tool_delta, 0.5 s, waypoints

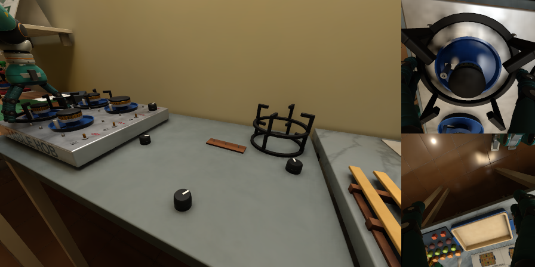R 399 -34 -308, 0 100 0, -71 0 71, 126, tips 0 -75 146, 12 74 147, -12 74 147. L -536 167 514, -2 100 -2, 38 2 93, 126, tips 0 79 143, 12 -79 143, -12 -79 143. Base. Head 45 26. Camera 240, 0 44 90, 100 0 0

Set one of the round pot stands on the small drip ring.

R500500500 L500501506500500500500t500482506i500513505m500514505 B500500500 E499500
